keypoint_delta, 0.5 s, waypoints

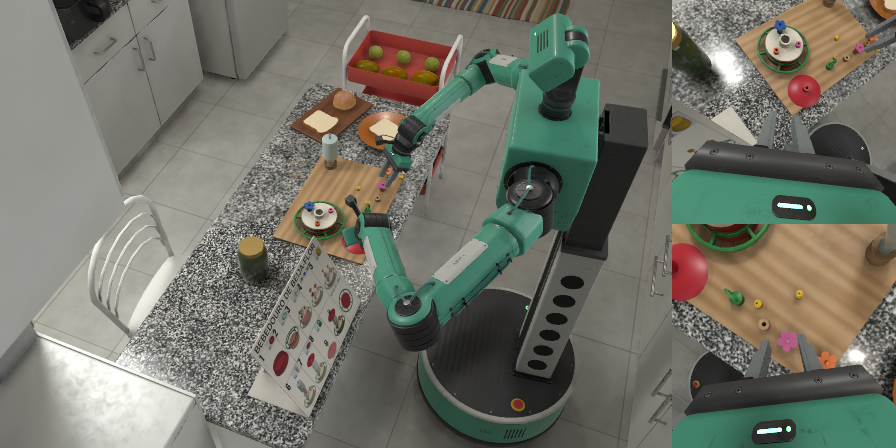R 144 1578 1590, -38 91 -14, -35 -1 93, 40. L 33 1447 1220, -21 82 53, 92 -1 38, 22. Base. Camera 1647, -1 75 66, 100 1 0

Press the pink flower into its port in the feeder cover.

R496526502502500496498500504 L501499500498501500498502499 B500500500
